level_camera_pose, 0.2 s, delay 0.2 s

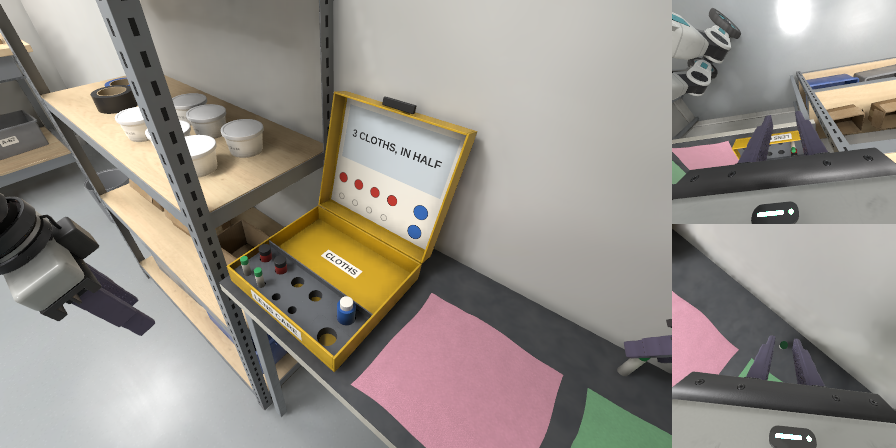R 482 478 247, 7 91 42, 99 0 -17, 33. L -279 387 256, 18 97 19, -74 0 67, 43. Base. Head 3 41. Camera 551, 0 66 75, 100 0 0
R621619312507591542599500483033 L430597314518597519426500567043 B500500500 E500500

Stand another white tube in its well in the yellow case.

R621623312507591542599500483033
